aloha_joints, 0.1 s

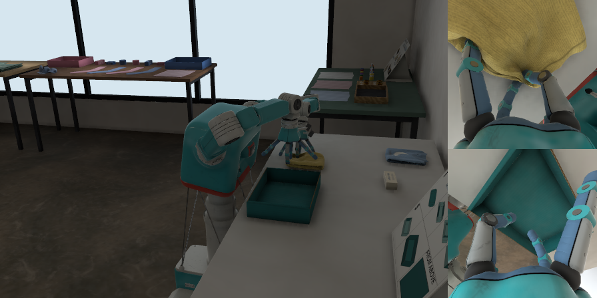R joints 134 81 -93 118 -55 93 -32, 381 -254 143, 0 -1 -100, 6 -100 1, 32, tips 0 -23 123, 97 0 108, 0 23 123, -96 0 109. L joints 88 57 -55 132 -80 82 4, 348 100 14, 0 -30 -95, 0 -95 30, 2, tips 0 8 123, 79 0 120, 0 -8 122, -80 0 120. Torso joints 220. Base. Camera 699 -1791 781, -33 88 -35, 94 34 -4
[1.534, 1.002, -0.963, 2.300, -1.402, 1.423, 0.073, 0.02, 0.000, 0.008, 0.123, 0.079, 0.000, 0.120, 0.000, -0.008, 0.122, -0.080, 0.000, 0.120, 2.343, 1.416, -1.626, 2.054, -0.952, 1.620, -0.554, 0.25, 0.000, -0.023, 0.123, 0.097, 0.000, 0.108, 0.000, 0.023, 0.123, -0.096, 0.000, 0.109, 0.220, 0.000, 0.000, 0.000]

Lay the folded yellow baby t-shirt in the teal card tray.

[1.516, 1.013, -0.954, 2.307, -1.405, 1.403, 0.063, 0.00, 0.000, -0.014, 0.108, 0.076, 0.000, 0.122, 0.000, 0.023, 0.098, -0.077, 0.000, 0.121, 2.343, 1.405, -1.622, 2.055, -0.947, 1.612, -0.543, 0.29, 0.000, -0.025, 0.123, 0.097, 0.000, 0.108, 0.000, 0.025, 0.123, -0.096, 0.000, 0.109, 0.220, 0.000, 0.000, 0.000]
